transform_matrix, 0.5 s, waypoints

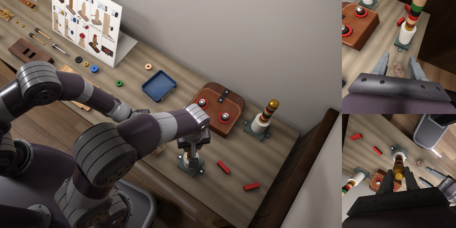R 350 -320 253, 1 -1 -100, -59 81 -1, 32. L 361 -177 137, 7 -72 -69, -100 -9 -1, 53. Base. Camera 99 -408 1104, 35 22 -91, 45 -89 -4
right matrix: -0.806 -0.591 0.011 0.350 -0.591 0.806 -0.007 -0.320 -0.005 -0.012 -1.000 0.253; gripper: 0.032
left matrix: 0.060 -0.996 0.070 0.361 -0.692 -0.092 -0.716 -0.177 0.720 -0.005 -0.694 0.137; gripper: 0.053
base: 0.000 0.000 0.000

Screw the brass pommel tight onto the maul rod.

right matrix: -0.894 0.449 0.005 0.350 0.449 0.894 0.001 -0.320 -0.004 0.003 -1.000 0.252; gripper: 0.022
left matrix: 0.060 -0.996 0.070 0.362 -0.692 -0.092 -0.716 -0.178 0.720 -0.005 -0.694 0.136
